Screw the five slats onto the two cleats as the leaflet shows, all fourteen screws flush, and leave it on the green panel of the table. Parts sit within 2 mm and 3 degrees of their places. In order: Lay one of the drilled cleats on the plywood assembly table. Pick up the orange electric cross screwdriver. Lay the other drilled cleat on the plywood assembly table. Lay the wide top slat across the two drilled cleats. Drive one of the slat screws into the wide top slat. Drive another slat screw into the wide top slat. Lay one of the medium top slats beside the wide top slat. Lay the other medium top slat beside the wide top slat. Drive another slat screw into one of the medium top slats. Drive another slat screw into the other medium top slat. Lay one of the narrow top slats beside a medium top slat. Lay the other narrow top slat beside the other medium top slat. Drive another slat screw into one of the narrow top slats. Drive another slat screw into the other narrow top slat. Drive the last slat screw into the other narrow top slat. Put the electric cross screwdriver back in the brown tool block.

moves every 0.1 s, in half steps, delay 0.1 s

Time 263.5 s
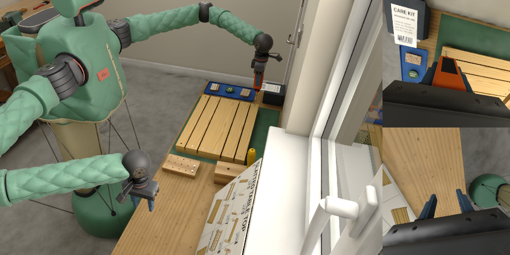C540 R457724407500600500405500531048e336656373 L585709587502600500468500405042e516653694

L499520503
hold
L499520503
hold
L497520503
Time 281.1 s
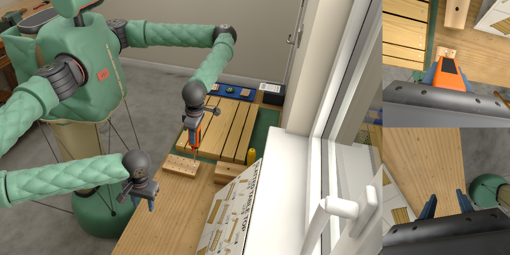C540 R457724407500600500405500531048e336655373 L502708475502600500468500405042e536650597

L499514503
L497510503
L497506503
L496504502
L498506501
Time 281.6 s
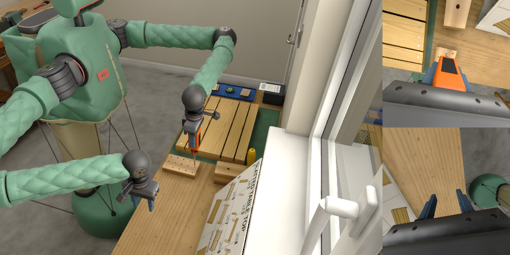C540 R457724407500600500405500531048e336655373 L502711475502600499468500405042e536652597

hold
L499502503
L499496503
L499492503
L499484503
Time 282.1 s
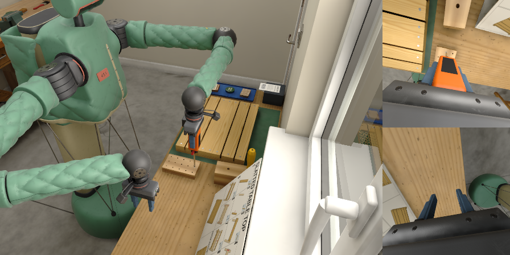C540 R457724407500600500405500531048e336655373 L502711475502600500468500405042e536652597

L497474503
L497464503
L497460503
L499456503
L499452503
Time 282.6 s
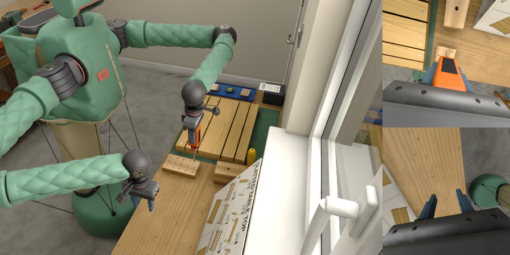C540 R457724407500600500405500531048e336655373 L501705475502600500468500405042e536649597

L501448513
L503446531e501478517
L506462563e506482552
L508480593e508496577
L512492611e507504595
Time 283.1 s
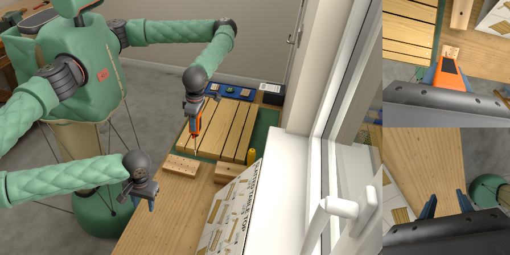C540 R457724407500600500405500531048e336655373 L503694484502600499468500405042e537643603

L513494617
L513496617
L512498615
L512498615e490510610
L513498617e483508610
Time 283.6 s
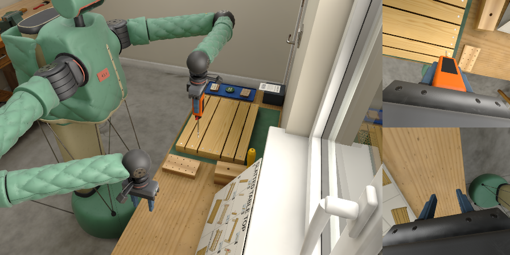C540 R457724407500600500405500531048e336656373 L506694513502600499468500405042e537644633

L514496619e478508617
L512496620e471508618
L511498618e466512616
L514498619e459512619
L513498617e453512615
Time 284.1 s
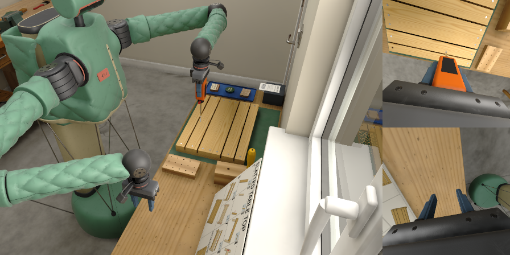C540 R457724407500600500405500531048e336656373 L510694543502600499468500405042e530646665

L513496617e446510614
L513496617e439508613
L512496615
L513496617
L514496614
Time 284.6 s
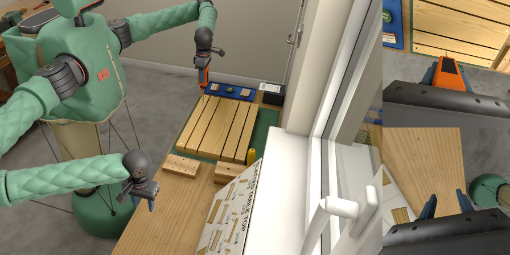C540 R457724407500600500405500531048e336656373 L513694573502600499468500405042e514648697

L515496618
L512498615e410506593
L511500603
L509500590
L506510563
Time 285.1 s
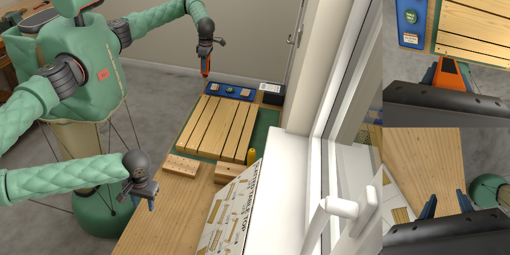C540 R457724407500600500405500531048e336656373 L517695602502600499468500405042e491651723

L503518536
L503514516
hold
L498496501
hold
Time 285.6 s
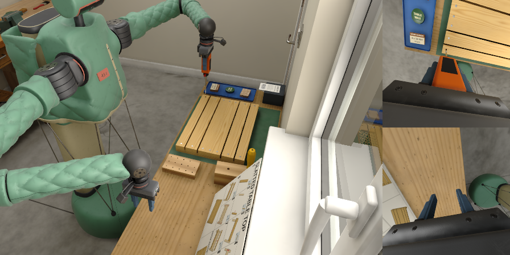C540 R457724407500600500405500531048e336656373 L518698609502600500468500405042e482653730

hold
hold
L500510500
L502522499
L501524502
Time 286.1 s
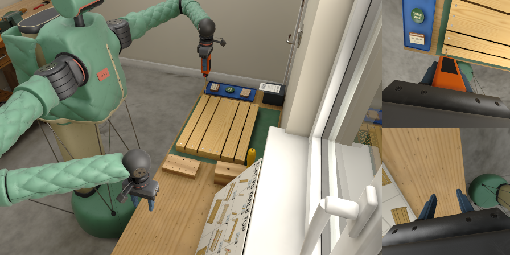C540 R457724407500600500405500531048e336656373 L518700609502600500468500405042e482653730

L499520503
L499518503
L498518501
L498516501
L498516501
